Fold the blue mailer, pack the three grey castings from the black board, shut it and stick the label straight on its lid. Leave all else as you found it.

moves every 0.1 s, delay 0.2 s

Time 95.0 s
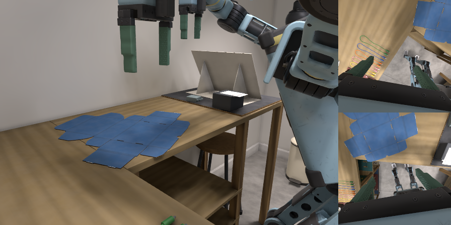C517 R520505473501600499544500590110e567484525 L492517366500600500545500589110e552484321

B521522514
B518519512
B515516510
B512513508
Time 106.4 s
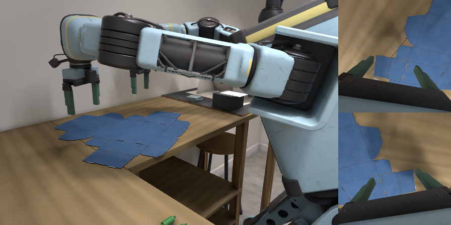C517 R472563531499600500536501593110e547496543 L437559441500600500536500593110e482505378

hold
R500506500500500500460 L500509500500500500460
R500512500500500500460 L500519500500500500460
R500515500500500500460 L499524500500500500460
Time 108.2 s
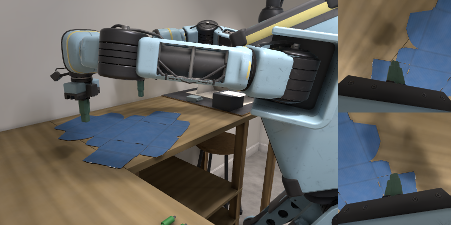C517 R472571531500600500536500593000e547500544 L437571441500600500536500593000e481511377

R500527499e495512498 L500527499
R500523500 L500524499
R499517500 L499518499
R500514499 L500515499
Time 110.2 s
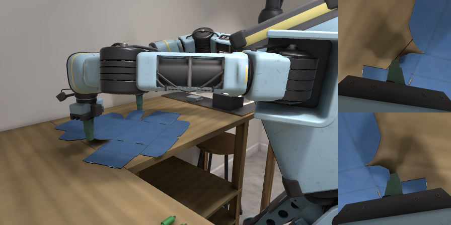C517 R470584527500600501536499593000e543507541 L438586443500600499535501594000e480519380

R492487478e493494487 L509487522
R491492476e492498486 L509493523
R490495477 L510497524
R490498477497500502500 L510501525504501499500
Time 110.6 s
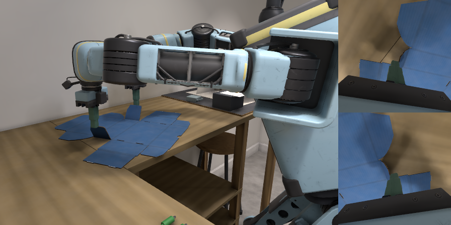C517 R467577518500600500536500593000e541503536 L441578451500600500535500594000e481515385

R491502478493500503500 L510506525506501497500
R491507479492500503500 L509512523508500496500
R491511479491500503500 L508516521508500496500e501510504
R492515480491500503500 L506518518509501497500
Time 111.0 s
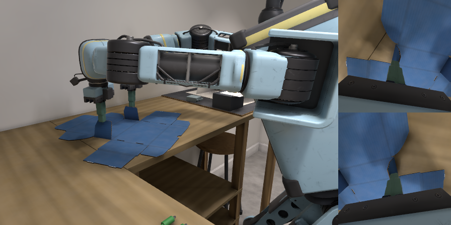C517 R464577509498600494536507593000e538505532 L445577462502600506536493593000e481516390

R494517484491500504500 L506518516509501497500
R496521490492500504500 L504521510508500497500
R498522496493500503500 L501521505507500497500
R499518500495500502500e501511505 L500518501505500498500
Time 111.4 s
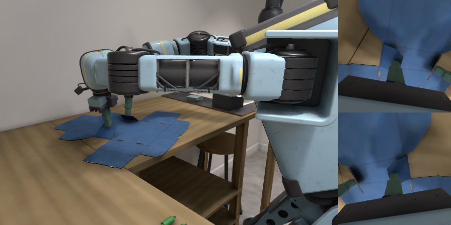C517 R460584501492598481535521591000e537511532 L448585469507598519535480591000e481521392

R500509501 L500509499503500499500
R502484505502500499500 L498484494498500501500
R508464510506500497500 L499464488494500503500
R523467505507500498500e513466512 L514467481494500503500e498473480
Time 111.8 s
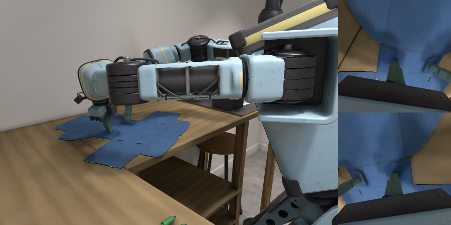C517 R460589501490596475535526590000e537515534 L448590469510596525535473590000e481527390

R540484498505500498500e521467522 L532485474494500502500
R548494503504500498500e525472527 L534495465495500501500
R548498520505500497500 L523499453495500501500
R545502536505500497500 L509503443494500501500
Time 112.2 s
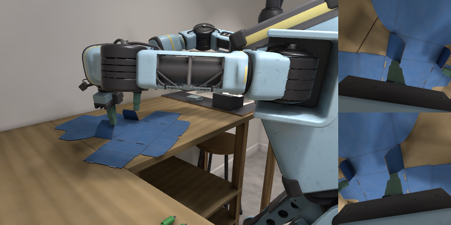C517 R472578502493598484535518592000e543503539 L456579460505599516536483592000e480517381

R539506548505500497500e532493531 L497506439494500502500
R535508554505500497500e533501531 L491508437494500502500
R533508556506500497500e535508531 L488508436494500501500e513498456
R532513554506500498500e533517530 L488512439495500501500
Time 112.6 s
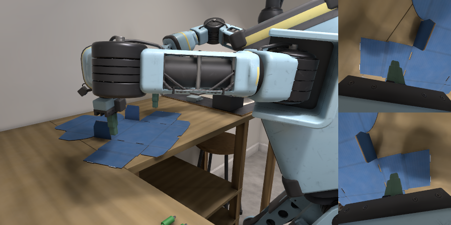C517 R491579519496600492536509593000e556496553 L458580435502600508536491593000e482516361

R529522549505500498500e530520526 L489521446495500501500
R522529537503500498500 L493529459496500501500
R510524518 L495525480
R502518503e499512502 L499518496
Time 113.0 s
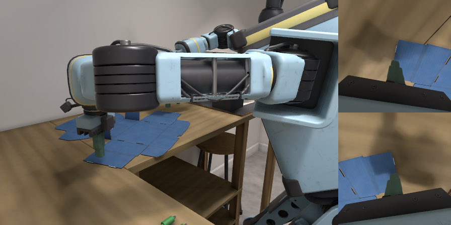C517 R504586541499600499536501593000e571502566 L454587410501600501536499593000e488517343

R498509496e498511501 L501508504
R497502494e496506499 L503503507
R497502492e495504498 L503503509
R497499494 L503500507
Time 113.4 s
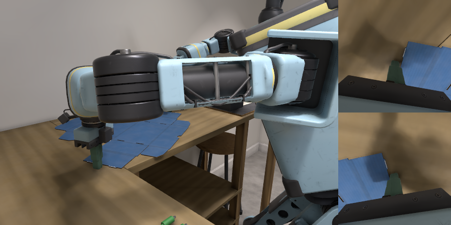C517 R505592542500600500536500593000e573508568 L453593408500600500536500593000e489520341

R498492495500500500500 L502494506
R498484495 L503485507
R497476491 L504476509
R495474486 L506474514
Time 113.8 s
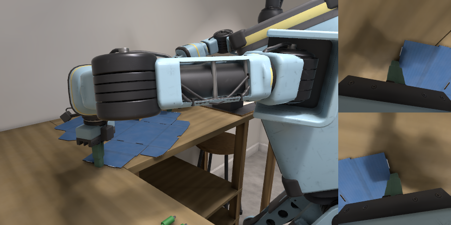C517 R505590541501600501536499593000e572508567 L454591409499600499536501593000e488520342

R492474481 L507474519501500499500
R490477475e489487491 L510477525
R488482470e485487488 L512482530e496493510
R487489468 L512490532e493493519
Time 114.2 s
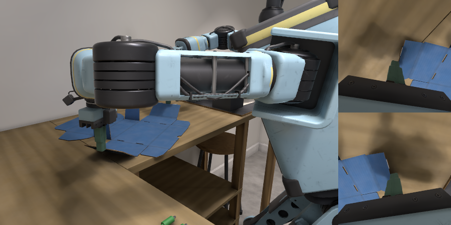C517 R503579537501600502536498593000e571504566 L456580414499600498535502593000e488516344

R488497470 L511497531e492495523
R490496479 L507495523e495495517
R496498491
R503502507 L497502492
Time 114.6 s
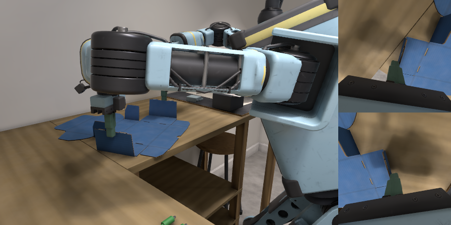C517 R498574524500600501536499593000e564500561 L460575427500600499536501593000e485512353

R510507525 L490508475
R514512536 L487512465
R514515537 L487515464
R513513531e519507513 L489513469
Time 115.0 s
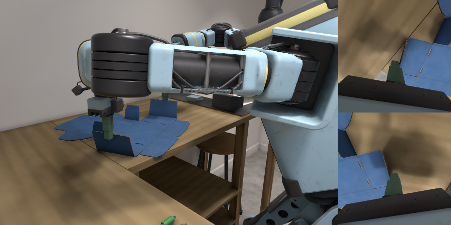C517 R501576530500600500536500593000e566500562 L458577420500600500536500593000e485513350

R511505522e515502509 L493505476
R508499513e511499506 L498499485
L500498493
R501500501
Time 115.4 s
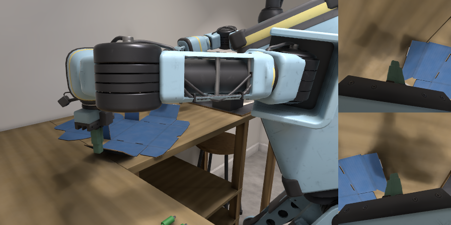C517 R506580542500600500536500593000e575504568 L454581408500600500536500593000e489516341

hold
R500500500
hold
hold
hold
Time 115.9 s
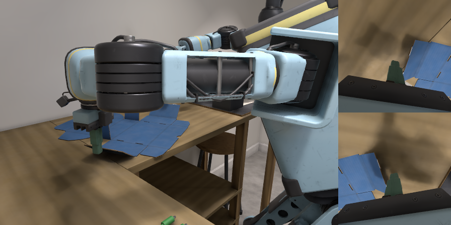C517 R506580543500600500536500593000e576503569 L454581407500600500536500593000e490515339

hold
R523499493 L521500492
R545499485500501500500 L542500485
R551501476e531498511 L554501487e517500472
R542506467e516497505 L554505497e510499485
R518512459e489498496 L541512517e496502505
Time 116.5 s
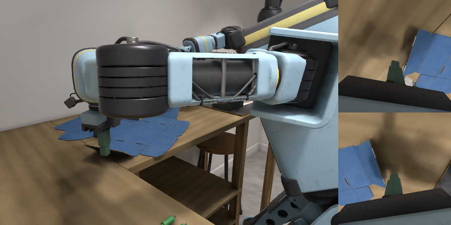C517 R516579540500600500536500593000e583503572 L463581404500600500536500593000e493516333

R495516454e465499488 L527517535e482503528
R485520457e456503483 L517521541
R484521464e459505482 L512520537
R490518478 L508517523
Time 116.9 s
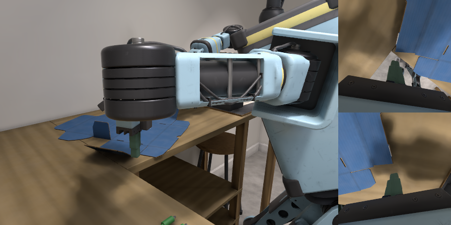C517 R525584523500600501537500593000e580502570 L481585410500600500536500593000e492516335

R496515490 L504515510
R497507494 L502508507
R497503493 L503503507
R497502493 L503503509
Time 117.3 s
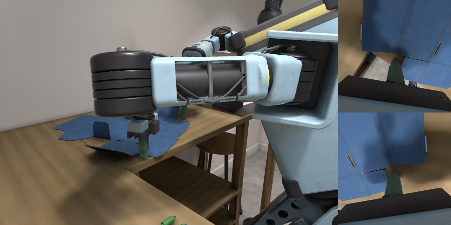C517 R521592512500600500537500593000e568505565 L485592421500600499536500593000e486520346

R497501494 L503502509
R498496496 L502498507
R498490496 L502492505
R497483494 L503484506502501500500
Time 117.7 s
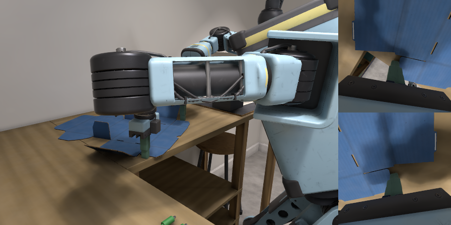C517 R520592510500600501537499593000e565505563 L486592423500600499536501593000e485520349

R497479490 L504479509
R495478487 L505478512e498487509
R494480484 L507480516
R492483480e490488489 L508484519
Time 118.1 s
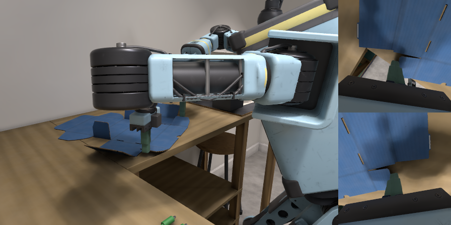C517 R519586509501600502537498593000e566502563 L486587425499600499536501593000e485518349

R491488478 L509488522
R490493476 L510493524
R490497476 L509496523
R490501476496499502500 L508498522504500499500
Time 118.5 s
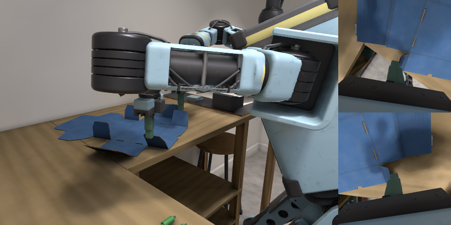C517 R517577502500600501537499593000e562497558 L489578432499600500536501593000e484512356

R491504476493500503500 L508502522507500498500
R492507477491500503500 L508506522508500497500
R492511479491500504500e493509498 L508510521509500496500
R492515482491500504500 L507515519509500496500
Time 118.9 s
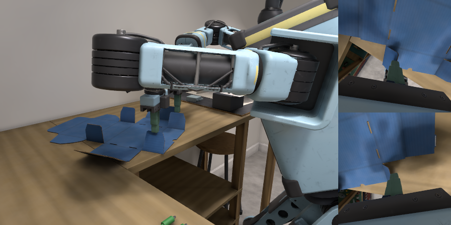C517 R513577491498600496536504593000e556498554 L493578442501600505536495593000e482513363

R493517484491500503500 L505518516509500497500
R496520490492500503500 L504520510508500497500e501515496
R499521496493500503500 L502521505508500497500e502514491
R500517499494500503500 L500517502506500498500
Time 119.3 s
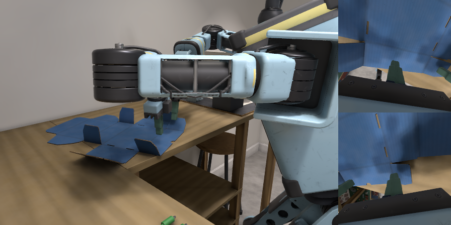C517 R509583483494598483536518591000e554504553 L496584450507598517535481592000e481520365

R500509501 L500509499
R502484506502500499500 L498484494498500501500
R504462510506500497500 L496462489494500503500
R504457509507500498500 L497457489493500503500
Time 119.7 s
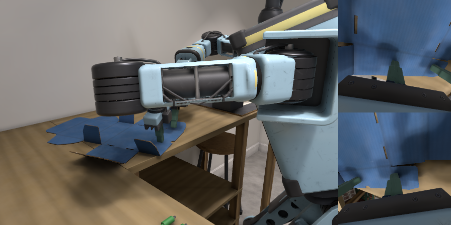C517 R509590482490596475535527590000e555510556 L497591451510596525535473590000e482524362

R504467507505500498500e505476497 L499466492495500502500e500487500
R502481504503500498500 L499481496497500501500e501485502
hold
L499499501
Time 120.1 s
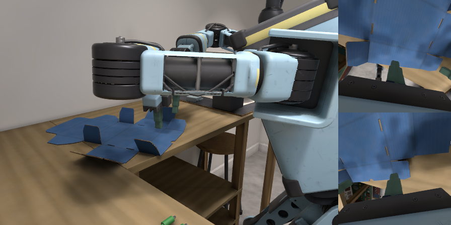C517 R511574486493598483536519591000e558500556 L495575448506598518536481592000e482516361

hold
hold
hold
hold
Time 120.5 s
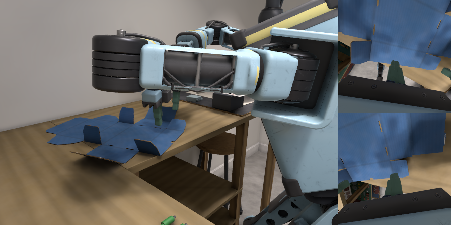C517 R511572486494599484536517592000e558498555 L495574447506598516536483592000e482513362

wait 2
R508505519509501497500 L492514487505502497500
R516512536516502494500 L485528477510503495500
R515520532512502495500 L489535481508502497500
R510527521 L496534494
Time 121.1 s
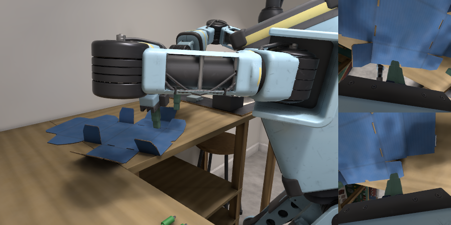C517 R513574492497600493537508592000e558497555 L493578444509597521537477590000e483515358

R504529512 L500529501500500500500
R500525502 L500521501
R497515492 L499511499
R496506489 L499506499
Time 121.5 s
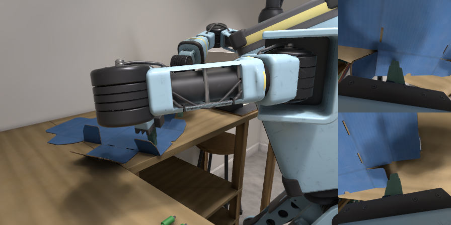C517 R516585500500600499539501592000e560501558 L491591441511596525537473589000e485525350

R495496491
R496488493e496490494
R495483490 Le499499501
R494481486
